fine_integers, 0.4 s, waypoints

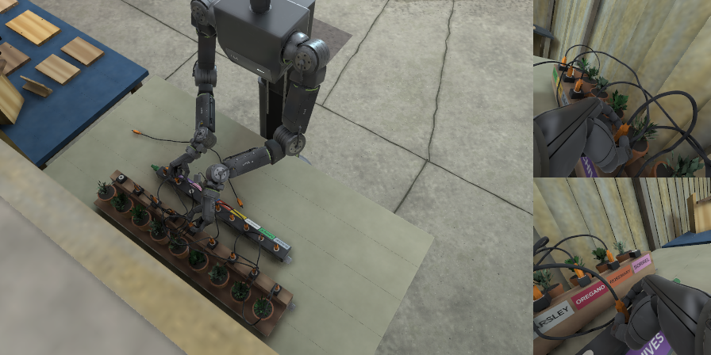R 533 -48 54, 74 48 -47, 57 -82 6, 1, tips 15 29 90, 15 49 91, 5 38 53, -8 36 46, -19 35 42. L 662 144 137, 84 -36 -40, -38 -92 4, 2, tips 14 -29 90, 16 -49 92, 6 -38 52, -9 -37 47, -19 -35 43. Base. Camera 913 634 1314, -41 -29 -87, -58 82 0
53291,-4826,5368,-23658,-7893,-14436,126,1456,2940,9009,1527,4897,9141,526,3755,5288,-850,3614,4646,-1890,3481,4215,66203,14370,13723,24062,-4399,15526,153,1352,-2924,9029,1557,-4876,9211,562,-3798,5237,-884,-3676,4652,-1886,-3521,4256,0,0,0

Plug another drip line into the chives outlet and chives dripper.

53373,-4727,5190,-23640,-7863,-14433,0,1813,5123,7498,2040,2826,7585,526,3705,5325,-866,3605,4683,-1764,3410,4291,66040,14254,12923,23913,-4174,15424,0,1561,-4053,8509,1741,-3698,8573,564,-3800,5274,-819,-3616,4645,-1827,-3550,4239,-1,35,1
